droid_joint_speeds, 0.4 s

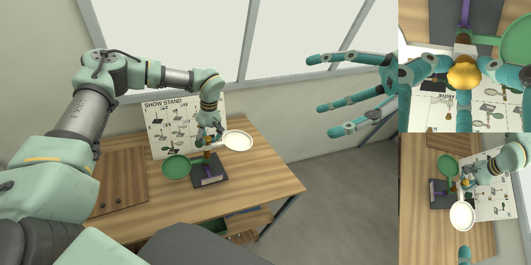R joints 81 35 -38 96 -95 106 -164, 465 -73 1352, -9 84 -54, 95 24 20, 142, tips 0 -82 147, 71 41 147, -71 41 147. L joints 104 35 -113 91 -104 90 -166, 536 202 1064, -3 -1 -100, -98 20 3, 29, tips 0 23 146, 20 -11 146, -18 -11 145. Torso joints 477. Base. Head 25 42. Camera 103 36 1519, 67 31 -67, 42 -91 0

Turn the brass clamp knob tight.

[0.00, 0.00, 0.00, 0.00, 0.00, 0.00, 0.00, 0.00, 0.000, 0.000, 0.000, 0.000, 0.000, 0.000, 0.000, 0.000, 0.000, -0.04, 0.01, 0.06, 0.00, -0.05, 0.06, 0.98, 0.75, 0.000, 0.063, 0.026, 0.075, -0.042, 0.041, -0.071, -0.039, 0.039, 0.000, 0.000, 0.000, 0.000, 0.00, 0.00]
